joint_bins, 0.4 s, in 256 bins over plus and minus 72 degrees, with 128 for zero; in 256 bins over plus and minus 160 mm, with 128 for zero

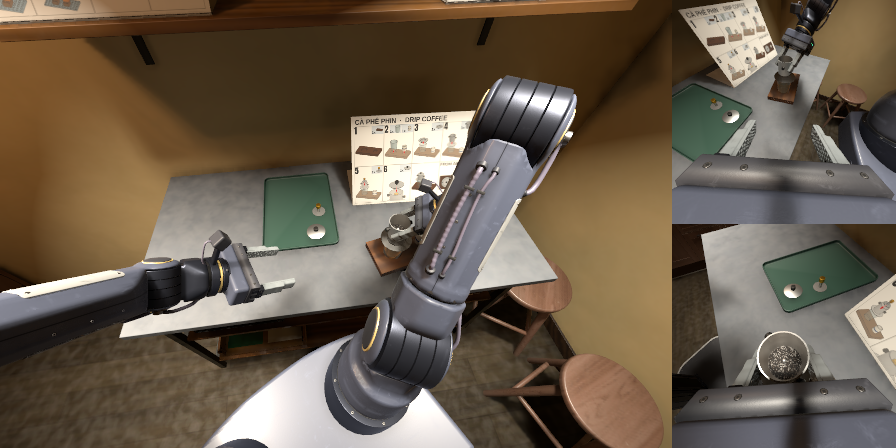R joints 50 22 -24 108 47 63 32, 302 -457 143, 50 47 -73, 69 -73 0, 56. L joints -12 35 16 120 65 31 50, 333 -119 238, -10 -84 -53, -99 11 0, 79. Torso joints 539. Base. Camera 32 -46 765, 49 -36 -80, -59 -80 0

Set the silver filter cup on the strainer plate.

129 129 128 128 128 128 127 119 128 128 128 128 128 128 128 182 128 128 128 128
